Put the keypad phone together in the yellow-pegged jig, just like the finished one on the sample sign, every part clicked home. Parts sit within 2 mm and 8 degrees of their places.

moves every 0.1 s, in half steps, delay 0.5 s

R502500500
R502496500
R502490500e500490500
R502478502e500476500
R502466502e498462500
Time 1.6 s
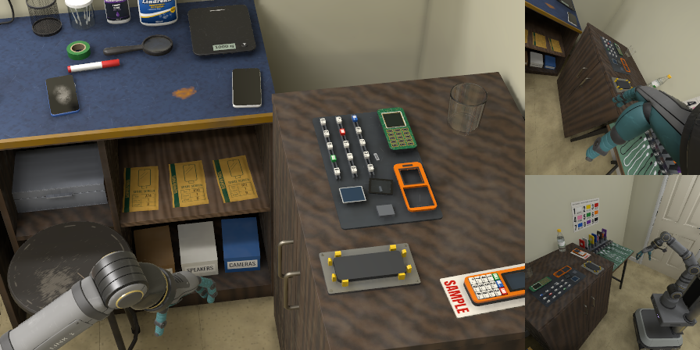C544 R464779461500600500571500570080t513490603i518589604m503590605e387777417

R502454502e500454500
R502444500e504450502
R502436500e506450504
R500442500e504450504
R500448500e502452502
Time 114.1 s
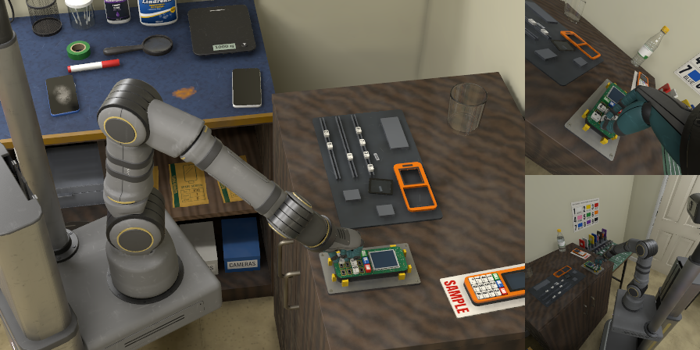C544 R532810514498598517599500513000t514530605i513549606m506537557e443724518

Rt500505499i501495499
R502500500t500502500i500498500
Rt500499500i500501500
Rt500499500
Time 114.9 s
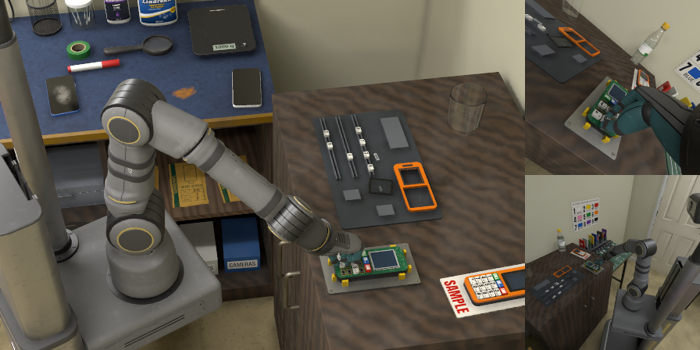C544 R532813514498598517599500511001t513529605i513550606m506537557e445724518

Rt500499500i500503500
hold
Ri500503500
hold
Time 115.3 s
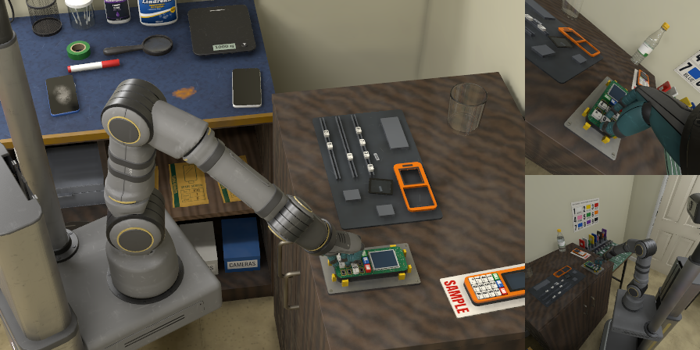C544 R532813514498598517599500512004t513527605i513551606m506537557e445724518

R502496500i499503501
R502490500i499504501
R500484500500500502500
R492486501499494514500
R482490497498492524500i500498500m500500502
R484500495498492522500
R492506497t500501499
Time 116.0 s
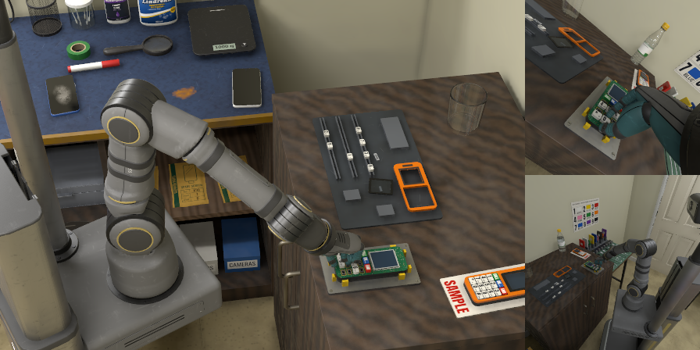C544 R532812514498598517599500512007t513525605i513553605m506537558e445724518

R498510498i500498499m500500502
R500510500
hold
Rm500500501
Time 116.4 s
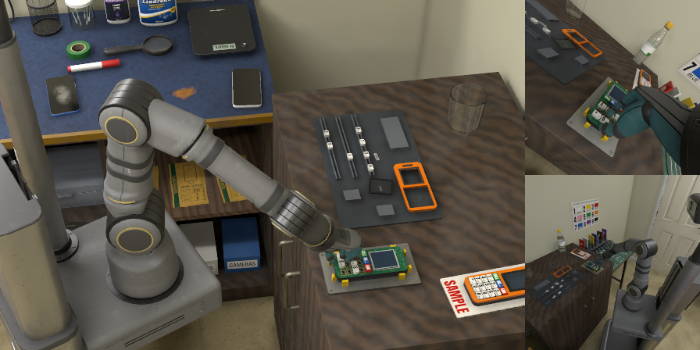C544 R530810514489598516599509515008t513525605i513555606m506537559e444724518

hold
hold
R503490510t500499500i500502500m499500501
R506478524i500502501
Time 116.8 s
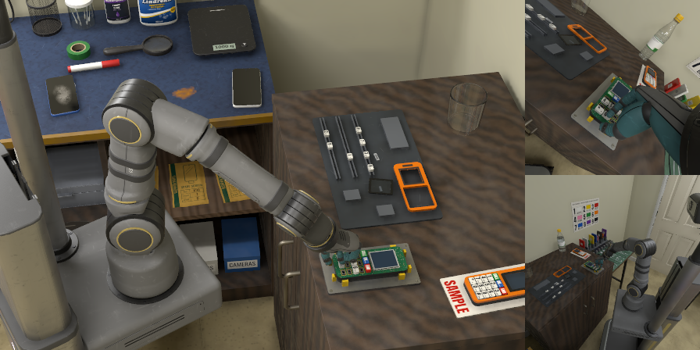C544 R529811513486598516598511516005t513526604i513552605m506537561e445724518

R512472555
R516478583500500498500
R521488607500500496500
R522494615500502496500
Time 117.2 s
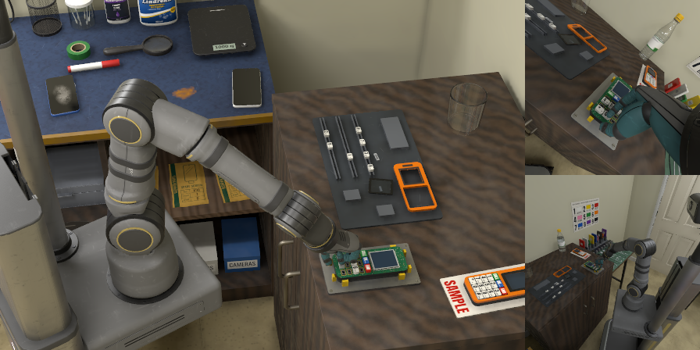C544 R529811513486598516598511516005t513526604i513552605m506537561e445724518

R522498619502502496500
R522500619502502496500
R522500621502500496500
R522500621502500496500
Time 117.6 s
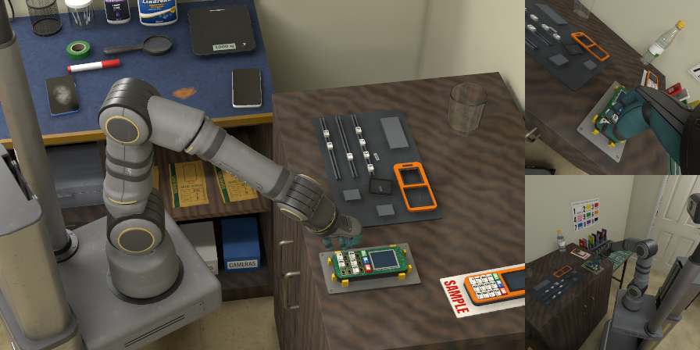C544 R531807524486598516598511516007t513526604i513554606m505537562e443723519

R524498621502500494500
R524500619
R522500619502502494500
R522500619
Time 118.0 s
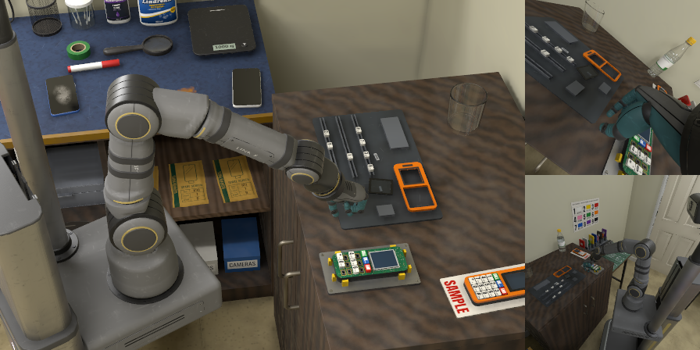C544 R535807545489598516599509515007t513525604i513554606m505537562e446724522

R522498619502502496500
R524500619502500496500
R522500617502500494500
R522504617
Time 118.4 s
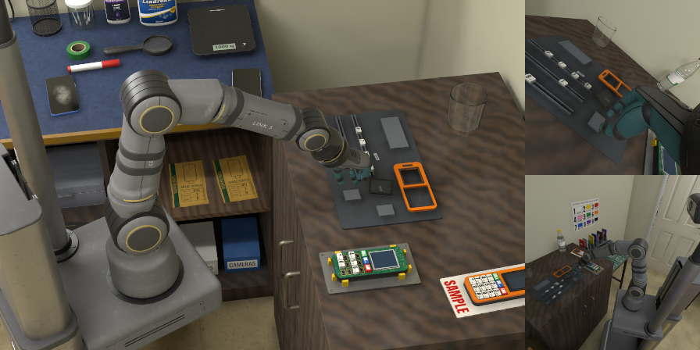C544 R539807567491598516599506515007t513525604i513554606m505537562e453726528

R522510611502502494500
R519520599
R513530567
R508534535502500498500
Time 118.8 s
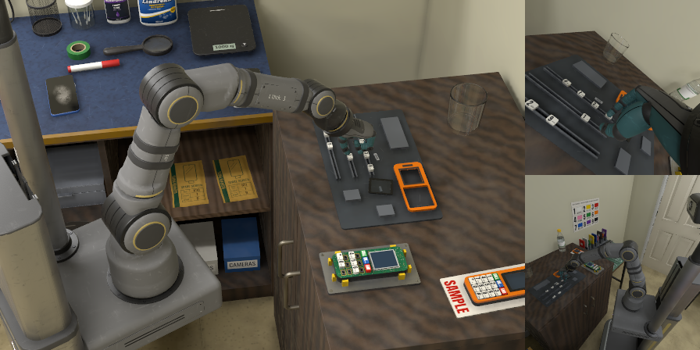C544 R543807586493598516599504514007t513525604i513554606m505537562e459728535

R503526510
R502512502
hold
hold
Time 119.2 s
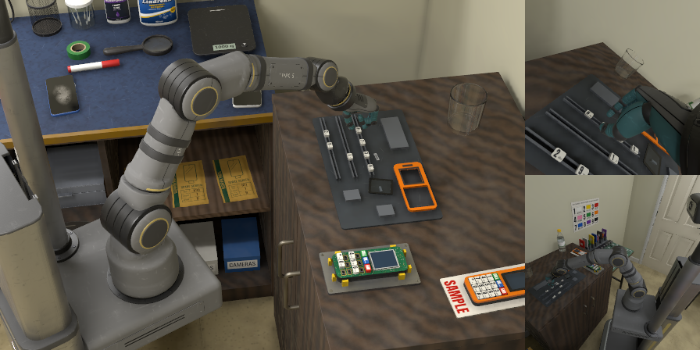C544 R547809609496599517599501513007t513525604i513554606m505537562e466737549

hold
hold
hold
R500498496
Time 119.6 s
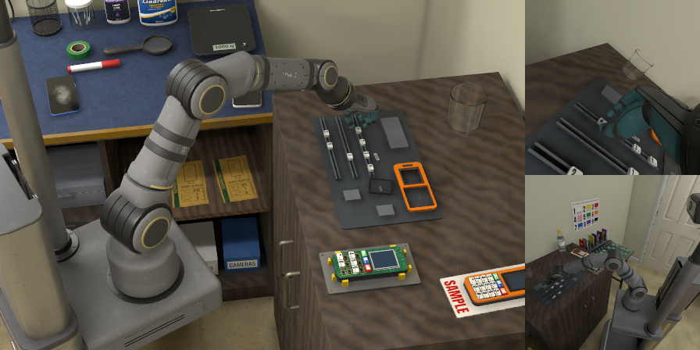C544 R547813611497598517599501513007t513525604i513554606m505537562e467738551

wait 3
R502500498
hold
hold
R500508500
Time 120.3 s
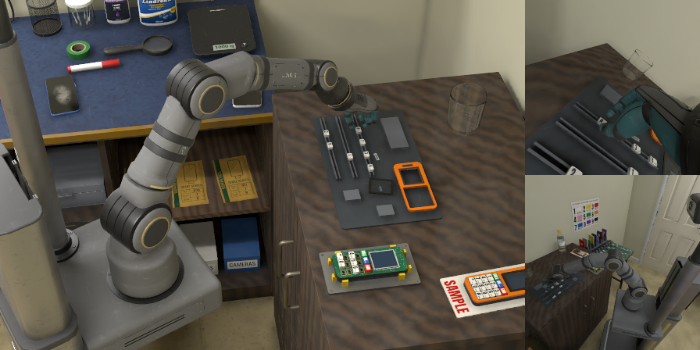C544 R547813611497598517599500513007t513525604i513554606m505537562e467738550

R500516502
R500520502
R500516502
R500510500
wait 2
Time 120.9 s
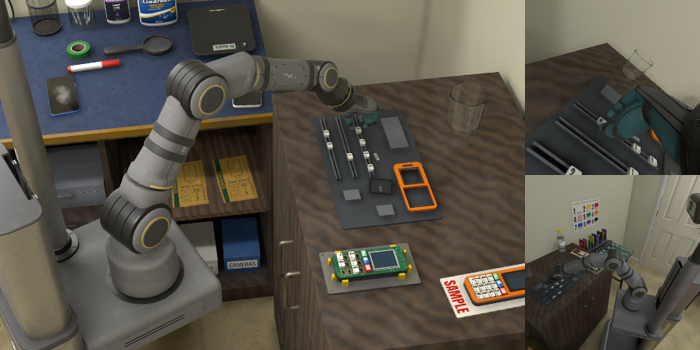C544 R547814611497598517599500513007t513525604i513554606m505537562e467738550

hold
Rt500504500i501493499
hold
Ri500494500
